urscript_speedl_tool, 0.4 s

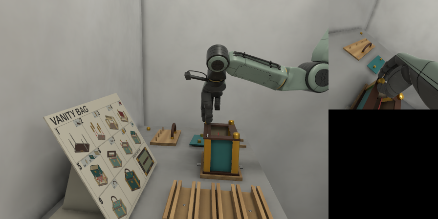R 169 217 966, 0 100 0, 12 0 99, 17, tips 19 36 148, 32 71 150, 8 73 150, -13 52 68. Base. Camera 373, 0 18 98, 100 1 0

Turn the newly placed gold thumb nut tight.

speedl(in_tool([0.001, -0.001, -0.001, 0.02, 0.00, -1.41]), a=5)
rq_move(192)
set_thumb([0.000, -0.009, 0.003])
set_index([-0.003, 0.019, 0.000])
set_middle([0.000, 0.017, 0.000])
set_ring([0.000, -0.004, 0.019])
set_base([0.000, 0.000, 0.000])
